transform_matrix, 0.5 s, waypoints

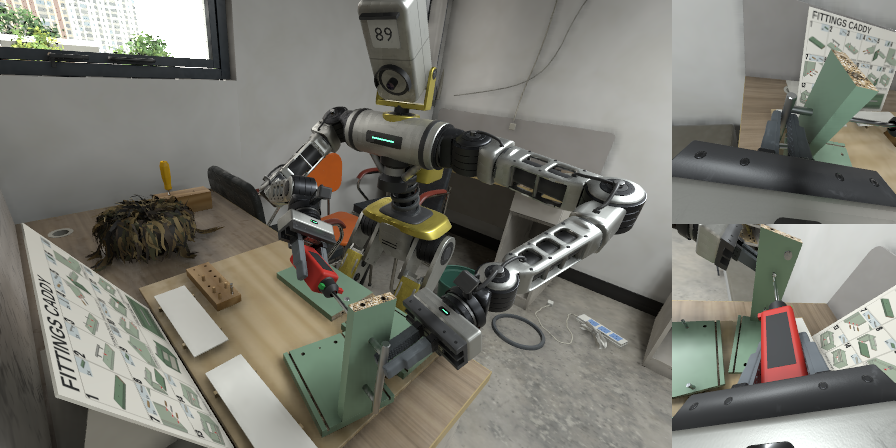R 512 161 181, 49 73 -48, 84 -23 50, 42. L 560 366 163, 89 -29 -34, -31 -95 0, 11. Base. Camera 869 530 533, -67 -60 -43, -69 72 6
right matrix: -0.252 0.837 0.486 0.512 0.641 -0.231 0.732 0.161 0.725 0.496 -0.478 0.181; gripper: 0.042
left matrix: 0.326 -0.314 0.892 0.560 -0.109 -0.949 -0.294 0.366 0.939 -0.002 -0.343 0.163; gripper: 0.011
base: 0.000 0.000 0.000

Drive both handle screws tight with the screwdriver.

right matrix: -0.212 0.863 0.459 0.534 0.632 -0.238 0.737 0.125 0.745 0.446 -0.495 0.176; gripper: 0.032
left matrix: 0.326 -0.314 0.892 0.560 -0.101 -0.949 -0.297 0.366 0.940 0.006 -0.341 0.163; gripper: 0.026
